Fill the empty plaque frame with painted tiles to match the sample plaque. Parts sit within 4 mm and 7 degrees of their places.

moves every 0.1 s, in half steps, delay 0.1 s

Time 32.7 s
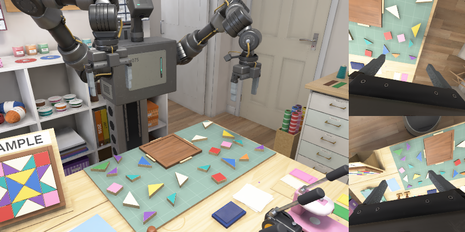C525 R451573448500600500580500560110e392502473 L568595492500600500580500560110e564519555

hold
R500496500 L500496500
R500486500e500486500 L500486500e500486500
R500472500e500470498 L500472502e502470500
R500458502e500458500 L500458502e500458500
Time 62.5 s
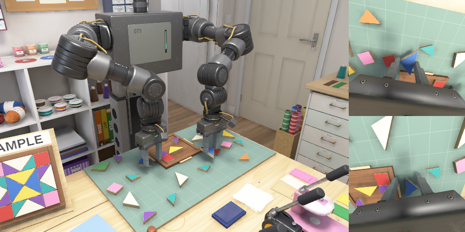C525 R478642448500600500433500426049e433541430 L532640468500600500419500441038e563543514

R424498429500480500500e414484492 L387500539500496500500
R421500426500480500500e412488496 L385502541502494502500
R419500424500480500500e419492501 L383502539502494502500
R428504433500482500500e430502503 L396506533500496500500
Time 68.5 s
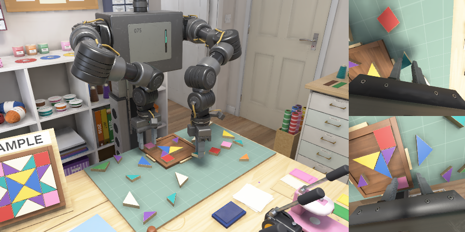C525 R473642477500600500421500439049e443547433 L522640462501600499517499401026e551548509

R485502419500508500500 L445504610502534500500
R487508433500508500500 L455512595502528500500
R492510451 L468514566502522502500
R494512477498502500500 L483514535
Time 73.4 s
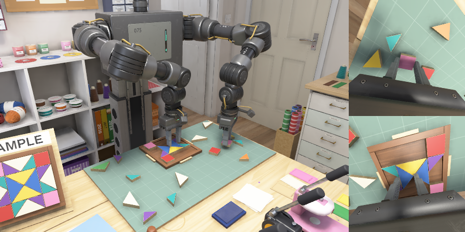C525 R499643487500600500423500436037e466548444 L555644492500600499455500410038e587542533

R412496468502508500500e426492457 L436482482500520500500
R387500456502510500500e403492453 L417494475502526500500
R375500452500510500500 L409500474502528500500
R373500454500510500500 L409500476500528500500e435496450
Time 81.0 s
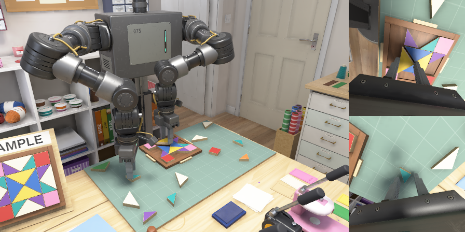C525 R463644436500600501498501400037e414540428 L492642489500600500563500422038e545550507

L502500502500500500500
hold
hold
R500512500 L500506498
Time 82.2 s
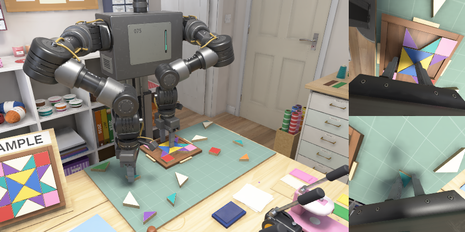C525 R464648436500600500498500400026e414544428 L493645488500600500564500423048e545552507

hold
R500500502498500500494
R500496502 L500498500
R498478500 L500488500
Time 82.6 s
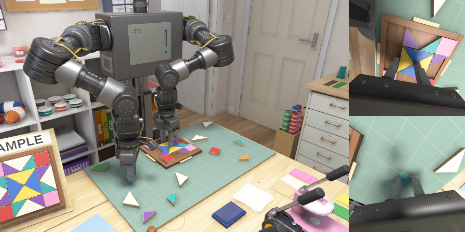C525 R464648436500600500498500400026e414544428 L493645488500600500564500423042e545552507

R502460502502502500500 L504478499500502500507
R514458514502518500500 L520480499500514500500
R527468528500538502500 L540488496500528500500
R548482543500560502500 L565496489500544500500
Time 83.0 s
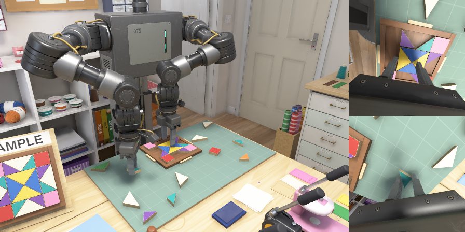C525 R466641438501600500488500401026e414540428 L495642488500600500558500419049e546550508

R562494555500578502500e570506505 L585500486500556500500e554472518
R565500560500586500500e574510508 L591500485500562500500
R565500562500588500500 L591500485500564500500
R563500565500588500500 L591500485500564500500
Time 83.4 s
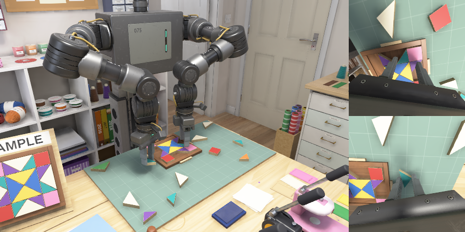C525 R477640448500600500443500418026e427540429 L511642485500600500526500403049e557544511

R565500562500588500500 L589498485500562500500
R565500562500588500500 L591498485500564500500
R564502558500586500500e578512528 L589500485498562500500
R551508548500568500500e563518526 L571508488498550500500
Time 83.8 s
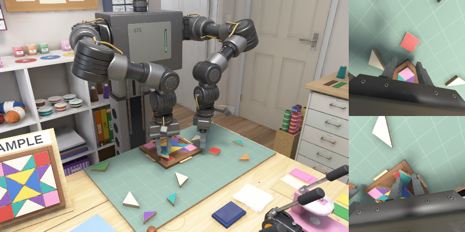C525 R492640463500600500402500478026e444545433 L533642481500600500472500404049e568540517

R536514535500548500500e546510521 L550512494500536500500
R517512517500526498500e526496512 L524510496500518498500
R503506504500510498500e513492506 L506504497
L500500498
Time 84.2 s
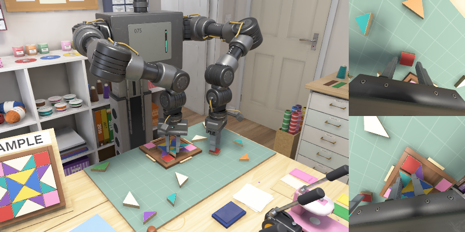C525 R499642469500600500400500509026e455547438 L542644480500600500452500412049e572539520

L500500500500500500500
hold
hold
hold
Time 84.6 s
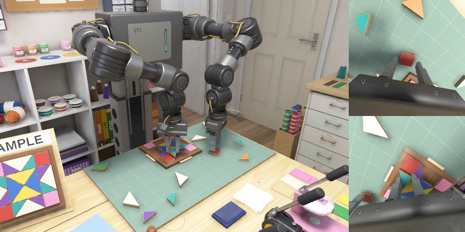C525 R499642469500600500400500510026e455546438 L542644480500600500452500412049e572539520

hold
R500506500 L500512500
R500512502 L500522500
R500514502 L500524500
R498512500 L500516500
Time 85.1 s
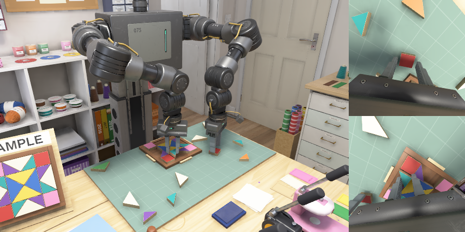C525 R499644469500600500400500510026e455547438 L542646480500600500452500412049e572541520

R496508501 L500508500
R496504503500500500510 L498504502500500500485
R498502502500500500504
hold
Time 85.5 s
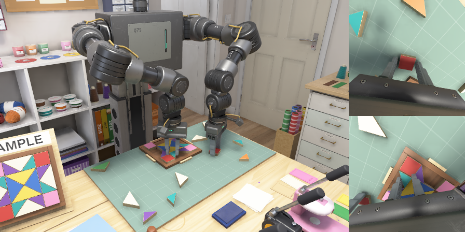C525 R498645470500600500400500509026e455548438 L542649480500600500452500412049e571542519

hold
hold
hold
R498496500 L500496500500500500494
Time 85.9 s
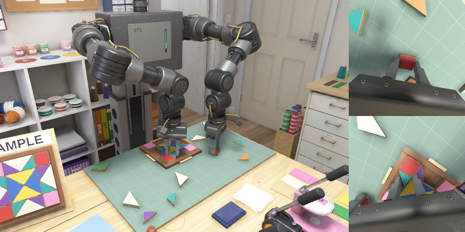C525 R498646470500600500400500509030e455549438 L542649480500600500452500412038e571543519

R500488500 L500476500
R499478496500500500507 L496458503
R499480472 L480456513500504500500e500462502
R499490441500502500500 L456466526500510500500e487468494
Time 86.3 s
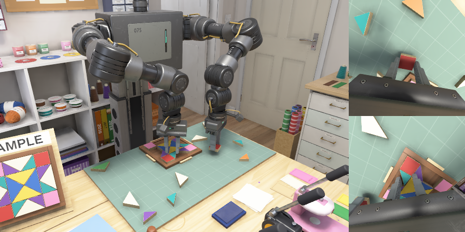C525 R498643469500600500400500509031e454547438 L541643481500600500452500412038e572539520

R499496405 L428482540500518500500
R498498379500504500500e463484484 L409496551500524500500
R498500365e469484487 L398500559500526500500
R498500365500502500500 L398500559502526500500
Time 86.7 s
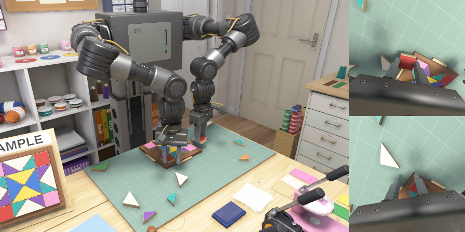C525 R498642447500600500401500512037e447544434 L525640490500600499440499420038e568535518

R498498365500504500500 L399500561502526500500
R499500370 L404502556500524500500
R499508395498502500500 L421510547500520500500e435512472
R500514425 L443518536502514502500e448516480
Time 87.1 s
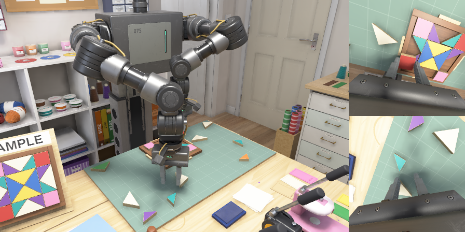C525 R498642418500600501401500514037e445543434 L503640503501600499426500433038e555536511

R502512461 L471514519
L491506508500502500500
R502502500
hold
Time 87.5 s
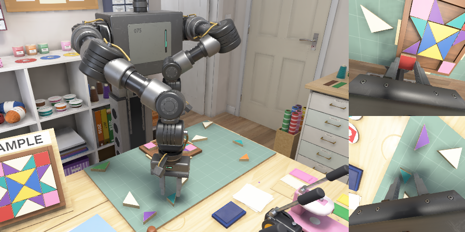C525 R498644411500600500401500514037e449546435 L498643506500600500423500436038e548539508

hold
hold
hold
L502500500
hold
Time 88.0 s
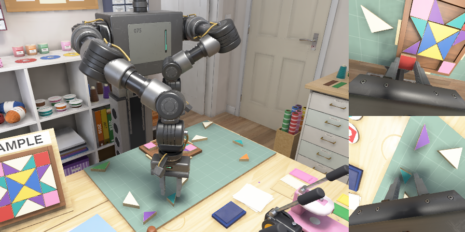C525 R498644411500600500401500514037e449546435 L498643506500600500423500436038e548539508

hold
hold
R498510500 L500506498e506514501
R498520502 L500512498e508528501
R500522502500502500500 L502516498e507528503
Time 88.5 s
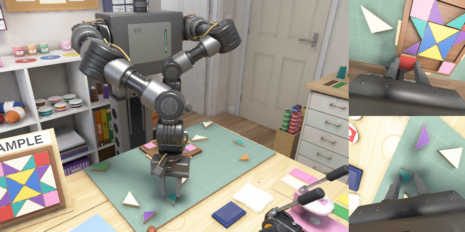C525 R498645411500600500401500514037e449546435 L498643506500600500423500436038e548540508

R502516500 L503514495e507526503
L500512498
R500504502500500500485 L500508500500500500510
L500504500500500500504
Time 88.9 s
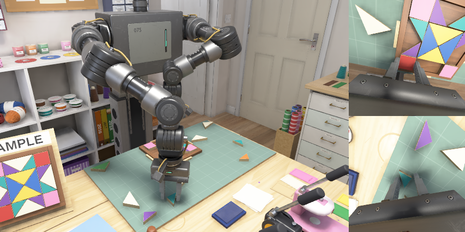C525 R498648411500600500401500515037e450549436 L498646505500600500423500436038e550545509

R500500500
L500500500
hold
hold
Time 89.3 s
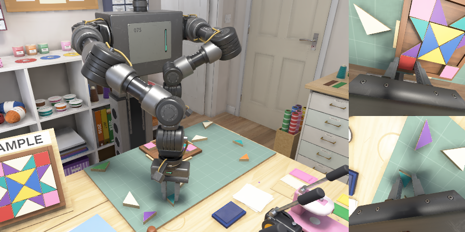C525 R498649411500600500401500515026e450549436 L498647505500600500423500436042e550546509

R500496500500500500494 L500498500
R500476500 L500484500
R499458506500502500500 L504470501500500500495
R493458530500516500500 L528474499
R485468557500534500500 L558486497
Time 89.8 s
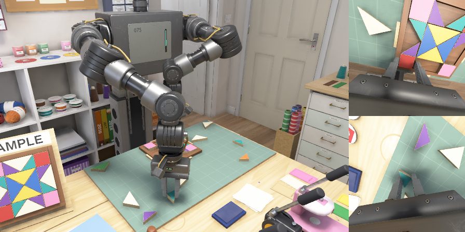C525 R498644411500600500401500515026e449546435 L499643505500600500423500436042e550543509

R480484590500556500500 L594496491500498500500
R475494618500572500500e451508486 L624500488500496500500
R471500630502580500500e466516489 L636500488500496500500
R471500632502582500500e487510496 L636498488500496500500
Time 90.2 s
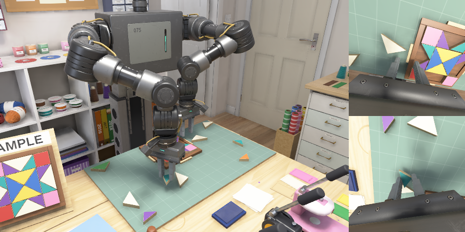C525 R493640429500600499414501551026e438544432 L517642503501600500424501435037e567540516

R469500631502582502500e504502501 L636498488500496500500
R469500631502580502500e523498506 L634500486
R469502633502582502500e540498512 L636500488500496500500
R470504628502578502500e556500517 L630502489
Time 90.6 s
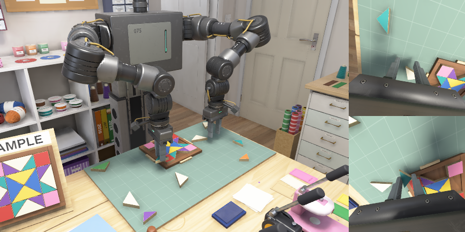C525 R487639457501600499459501591026e438545432 L547642500500600500425500433037e586537531

R475512607502564502500e560500521 L608508490e538496544
R480518576502548502500e552504520 L578512491498498498500e523500527
R488512540502526500500 L539508494e508498509
R494508513 L510506498e500504500
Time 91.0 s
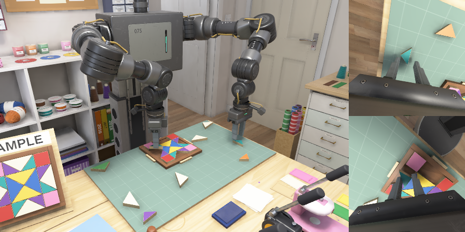C525 R482641480500600500506500600026e450545436 L570643498500600500427500432037e594536541

L498500498
hold
hold
hold
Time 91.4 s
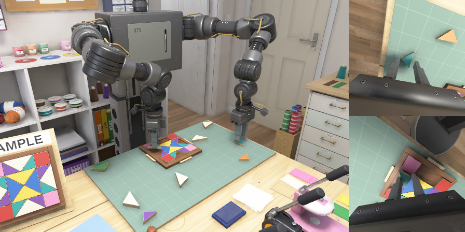C525 R481642481500600500509500600026e451546436 L571644498500600500427500432037e594537541

hold
hold
L498500500
L498500500
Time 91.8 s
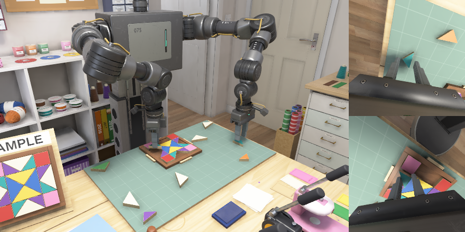C525 R481642481500600500509500600026e451546436 L571644498500600499427500432037e594537541

hold
hold
R498506500 L498512500
R498512500 L498522500
R500514502 L500522500
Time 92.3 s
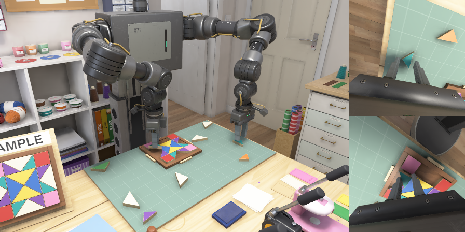C525 R481643481500600500509500600026e451547436 L571645498500600499427500432037e594537541

R503512504 L502514500
R503508504 L500508502
R501504504500500500510 L500504502500500500484
R500500502500500500504
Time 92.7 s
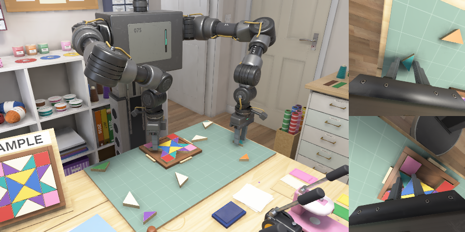C525 R482645482500600500509500600026e451549437 L571648498500600499427500432037e594540540

R500500500
hold
hold
L498500500500500500494
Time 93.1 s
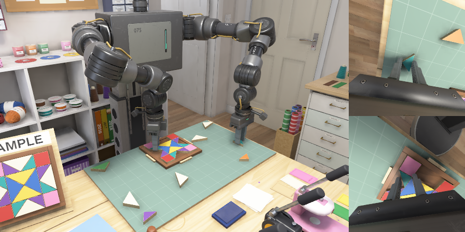C525 R482646482500600500509500600030e452549437 L571648498500600500427500432026e594540540

R498498500 L498496500
R498488500 L500478500
R499478496500500500507 L496458501
R499480472500492500500 L474456500500508500500
R499490441500482500500 L447468501500516500500
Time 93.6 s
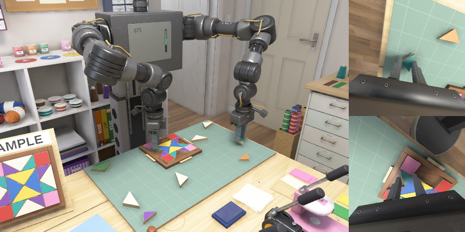C525 R482643482500600500509500600030e451547436 L571644498500600499427500432026e594537541

R499496405500470500500 L417484499502526500500
R498500377500462500500 L390494498502534500500e455492449
R496500365500460500500e436478478 L380500499502536500500e441496439
R496500365500458500500e449476488 L381500501500536500500e435500438
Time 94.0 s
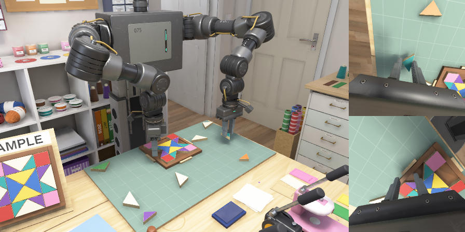C525 R482642466500600500492500600037e438544431 L557640498500600500418500443026e588534534

R498498365498456500500 L379500504500538502500e427502437
R500498364498456500500 L379500504500538502500
R498500367500458498500 L383500501500538500500
R498500367500458498500 L383500501500538500500
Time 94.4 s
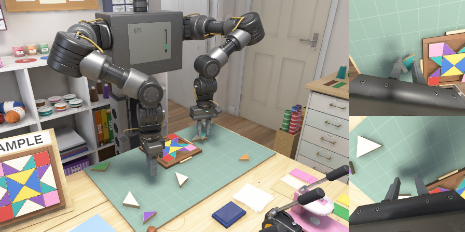C525 R481642437499600500462500592037e430540429 L531640498500600500405500469026e572534520

R498500363498458500500 L379500502500538500500
R501500370498458500500e542520507 L385500501500534502500
R501506396498466498500e538534508 L407508503500528502500
R500514427498476500500e540536512 L436516502500520500500e448536482
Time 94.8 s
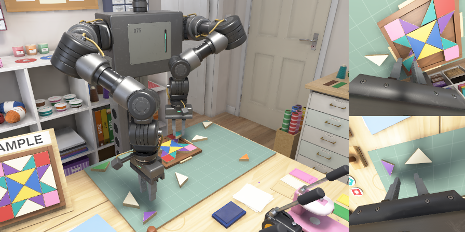C525 R481642403500600501432499573037e434541430 L502640498500600500400500500026e551536509

R502514461498486500500 L466514502500512500500e478534491
L490506500e497516496
R502500502
L500500502
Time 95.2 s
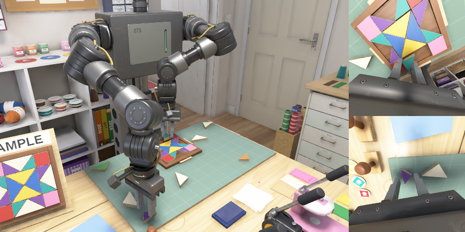C525 R481644393500600501424500565037e440546432 L493642498500600500400500510026e544541507

hold
hold
hold
hold
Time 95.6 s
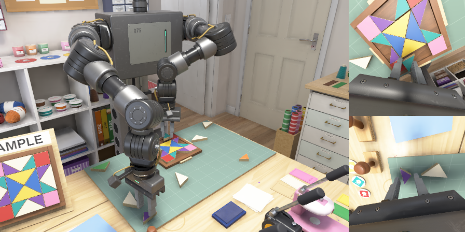C525 R480644394500600500424500565037e440546432 L493642499500600500400500510026e544541507

L502500502
R502500502
hold
hold
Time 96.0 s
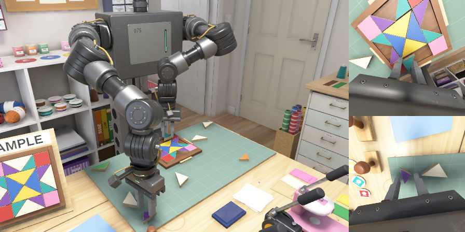C525 R481644394500600500424500565037e440546432 L493642499500600500400500510026e545541507

hold
R500510500 L500506502
R500520500 L500512502
R500522500 L502514500
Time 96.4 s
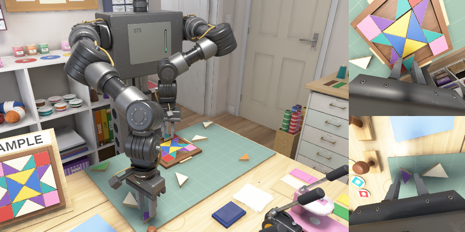C525 R481645394500600500424500565037e440547432 L493643499500600500400500510026e545542507

R500514500 L504512497
R500508502 L504508497
R500504502498500500484 L502504500498500500510
L500500500498500500504
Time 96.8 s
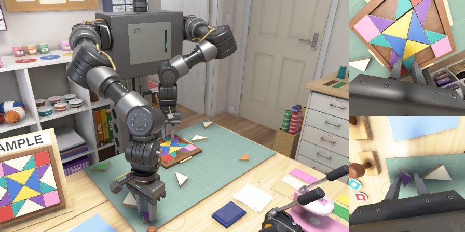C525 R481648394500600500424500565037e441549433 L494645498500600500400500510026e545544507

L500500500
hold
R500496500 L500498500
R500476500500500500494 L500488500
